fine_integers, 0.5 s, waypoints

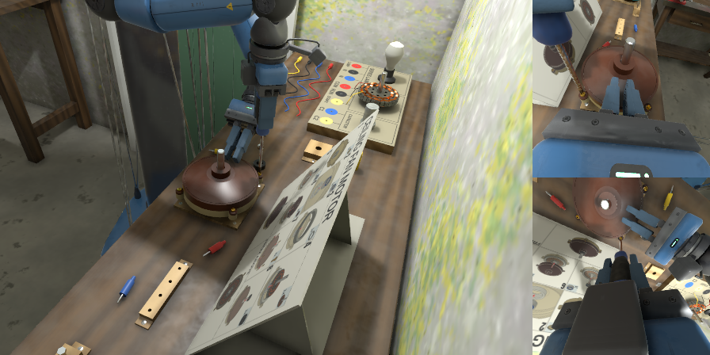R 413 133 995, 0 0 -100, -99 17 0, 30. L 371 86 883, 62 -61 -49, -70 -71 0, 13. Base. Camera 997 -141 1395, -68 34 -65, 39 92 8
41271,13320,99529,-20255,24007,70,3008,37096,8558,88285,22480,-9143,13068,1279,0,0,0

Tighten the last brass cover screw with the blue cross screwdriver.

41533,13326,99579,-30098,9042,45,0,37029,8492,87882,22546,-9174,12940,1279,1,8,0
